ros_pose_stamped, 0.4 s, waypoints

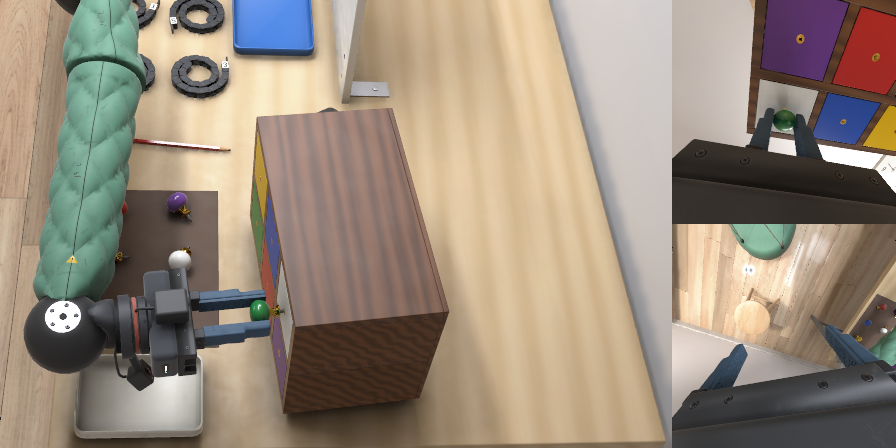R 541 48 400, 0 0 -100, 0 100 0, 110. L 987 465 165, 46 89 -1, -89 46 3, 28. Camera 1497 42 1222, -42 43 -80, 61 79 10
right_pose: {position: {x: 0.5408, y: 0.0477, z: 0.3998}, orientation: {x: 0.001, y: -1.000, z: 0.001, w: 0.001}}
right_gripper: {position: 0.1100}
left_pose: {position: {x: 0.9867, y: 0.4650, z: 0.1655}, orientation: {x: -0.360, y: 0.611, z: 0.376, w: 0.596}}
left_gripper: {position: 0.0282}

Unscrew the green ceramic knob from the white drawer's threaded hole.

right_pose: {position: {x: 0.5410, y: 0.0476, z: 0.3998}, orientation: {x: 0.000, y: -1.000, z: 0.001, w: 0.000}}
left_pose: {position: {x: 0.9875, y: 0.4652, z: 0.1645}, orientation: {x: -0.390, y: 0.589, z: 0.346, w: 0.618}}
left_gripper: {position: 0.0433}
